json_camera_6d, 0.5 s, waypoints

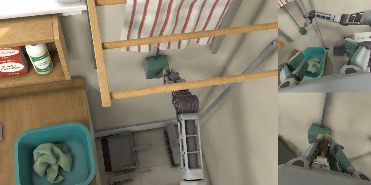R 129 -72 1417, -21 -51 84, 98 -14 16, 23. L -328 336 944, 67 -12 73, 51 80 -33, 112. Camera 1428, 6 -43 -90
{"right": {"position": [0.129, -0.072, 1.417], "rotation": [-0.033, -0.851, -0.524, 0.978, -0.136, 0.160], "gripper": 0.023}, "left": {"position": [-0.328, 0.336, 0.944], "rotation": [0.545, -0.595, -0.591, 0.506, 0.795, -0.334], "gripper": 0.112}}

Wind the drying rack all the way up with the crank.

{"right": {"position": [0.174, -0.040, 1.505], "rotation": [-0.037, -0.843, -0.536, 0.982, -0.129, 0.135], "gripper": 0.000}, "left": {"position": [-0.326, 0.335, 0.945], "rotation": [0.546, -0.596, -0.589, 0.507, 0.795, -0.333], "gripper": 0.112}}
